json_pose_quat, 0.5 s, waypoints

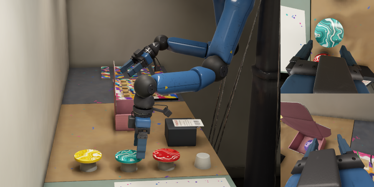R 493 -167 189, 78 35 -53, 41 -91 0, 66. L 499 448 74, 8 0 -100, -2 -100 0, 94. Base. Camera 652 1876 717, -10 -95 -30, -99 11 0
{"right": {"position": [0.493, -0.167, 0.189], "rotation": [0.101, -0.855, -0.182, -0.475], "gripper": 0.066}, "left": {"position": [0.499, 0.448, 0.074], "rotation": [0.000, 0.999, -0.009, 0.042], "gripper": 0.094}, "base": [0.000, 0.000, 0.000]}

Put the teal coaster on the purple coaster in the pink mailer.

{"left": {"position": [0.512, 0.447, 0.053], "rotation": [0.000, 0.999, -0.014, 0.045], "gripper": 0.083}}
